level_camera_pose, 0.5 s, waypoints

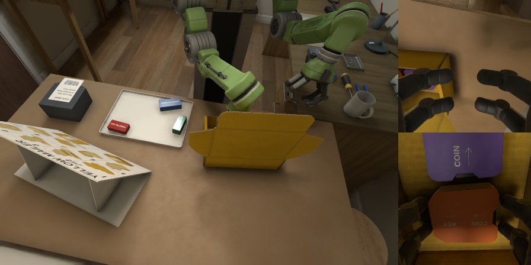R 133 617 381, 0 100 0, -2 0 -100, 84, tips 18 -50 147, 18 50 147, -18 50 146, -18 -50 147. L 368 511 488, -18 95 -25, 98 17 -6, 24, tips 18 20 130, 18 -20 130, -18 -19 130, -18 20 131. Base. Camera 642, 5 82 56, 100 -6 0
R533654345500600500498500400084t500500500i500500500m500500500r500500500 L592628372482595475598517494024t500500500i500500500m500500500r500500500 B500500500

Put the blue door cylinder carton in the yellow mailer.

R532639346500600500498500400071t500509500i500492500m500491500r500508500 Lt500499500r500501500
